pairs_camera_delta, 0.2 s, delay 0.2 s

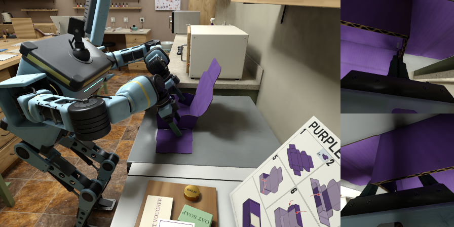R 37 56 889, 49 79 37, 8 -47 88, 92. L 63 -79 1069, 64 71 29, 10 -45 89, 3. Base. Camera 491, 0 -88 -48

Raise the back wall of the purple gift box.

R: position x=+8 y=+10 z=+1 rotation rx=-0.8 ry=+5.0 rz=-5.5 grip=-1 | L: position x=+1 y=+15 z=+5 rotation rx=-0.4 ry=-0.5 rz=+2.4 grip=+1 | base forward=+0 left=+0 turn_left=+0.0
